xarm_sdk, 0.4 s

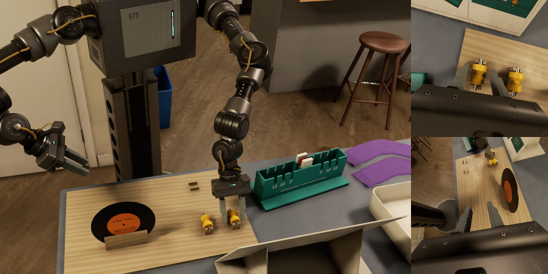R 451 -378 232, 22 67 -71, 95 -31 0, 34. L 677 -18 38, 47 -15 -87, -31 -95 0, 47. Base. Camera 1293 -547 956, -66 44 -61, 54 84 3
right.set_servo_cartesian([450.6, -378.1, 232.1, -179.9, -45.0, 72.1])
right.set_gripper_position(262)
left.set_servo_cartesian([677.1, -17.9, 38.1, -179.9, -29.9, -18.3])
left.set_gripper_position(362)
base.move(0.0, 0.0, 0.0)

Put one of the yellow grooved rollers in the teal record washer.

right.set_servo_cartesian([450.5, -377.8, 232.2, -180.1, -45.0, 72.2])
left.set_servo_cartesian([677.0, -17.7, 38.3, -179.9, -30.0, -18.2])
left.set_gripper_position(0)
